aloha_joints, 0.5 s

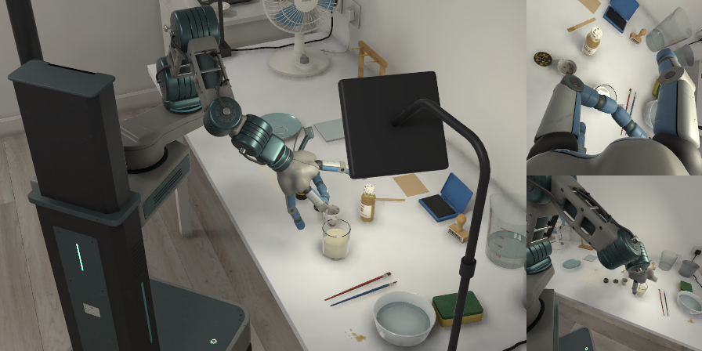R joints 22 114 33 104 -45 22 40, 66 -520 154, 33 -59 -73, -87 -50 1, 0, tips 0 -8 128, 97 0 156, 0 7 127, -98 0 156. Torso joints 550. Camera -1228 -946 1213, 73 34 -59, 40 -91 -2
[0.380, 1.989, 0.573, 1.807, -0.789, 0.391, 0.703, 0.00, 0.000, -0.008, 0.128, 0.097, 0.000, 0.156, 0.000, 0.007, 0.127, -0.098, 0.000, 0.156, 0.550]

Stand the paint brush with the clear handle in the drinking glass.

[0.378, 2.086, 0.621, 1.871, -0.820, 0.357, 0.573, 0.00, 0.000, -0.007, 0.127, 0.106, 0.000, 0.151, 0.000, 0.005, 0.125, -0.107, 0.000, 0.151, 0.550]
